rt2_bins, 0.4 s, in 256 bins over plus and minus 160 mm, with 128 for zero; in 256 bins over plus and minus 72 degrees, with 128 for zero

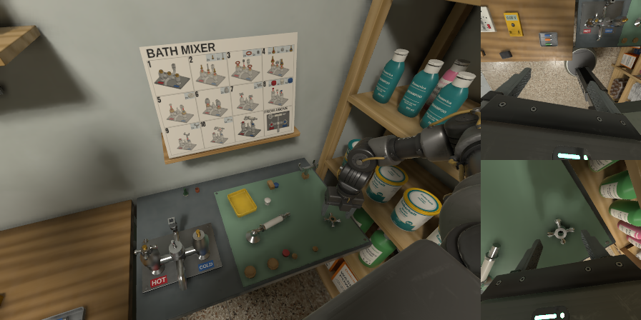R 374 -560 53, 0 0 -100, -59 -81 0, 76. L 399 271 531, 0 0 -100, -39 -92 0, 110. Base. Head -27 43. Camera 123 -38 760, 65 -33 -69, -46 -89 0

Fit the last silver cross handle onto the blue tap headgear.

0 128 128 102 128 128 128 79 128 128 128 128 128 128 0 128 128 128 128 128
